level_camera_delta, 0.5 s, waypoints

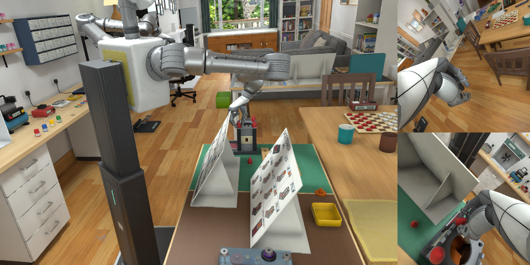R 161 594 1411, 8 100 0, -99 8 -11, 14, tips 16 36 134, 26 67 135, 6 65 135, -11 46 60. L -201 280 1841, 0 100 0, -82 0 -57, 12, tips 16 -37 134, 26 -65 136, 7 -65 135, -11 -44 71. Base. Camera 769, -3 40 91, 100 8 0

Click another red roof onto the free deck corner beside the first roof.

R500503500500500500498t500500500i500501501r500499501 L499500500500500500499t500500500i500501500m500500500r500500500 B500500500
